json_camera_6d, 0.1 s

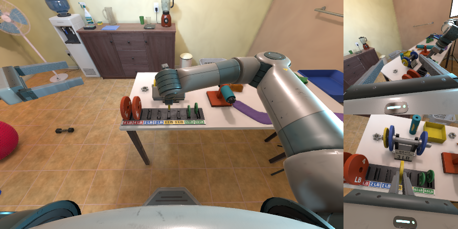R -14 -74 610, -1 8 100, 100 -1 1, 10. L -361 -149 407, 67 -46 59, 73 56 -39, 128. Base. Camera 568, 0 -64 -77
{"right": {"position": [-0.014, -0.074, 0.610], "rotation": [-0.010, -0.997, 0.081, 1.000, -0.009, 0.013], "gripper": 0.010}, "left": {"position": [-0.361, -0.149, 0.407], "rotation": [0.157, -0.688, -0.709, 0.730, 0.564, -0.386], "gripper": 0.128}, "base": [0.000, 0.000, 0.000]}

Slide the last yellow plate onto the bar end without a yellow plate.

{"right": {"position": [0.024, -0.100, 0.607], "rotation": [-0.009, -0.997, 0.075, 1.000, -0.008, 0.014], "gripper": 0.000}, "left": {"position": [-0.361, -0.149, 0.407], "rotation": [0.158, -0.687, -0.709, 0.730, 0.565, -0.385], "gripper": 0.128}, "base": [0.000, 0.000, 0.000]}
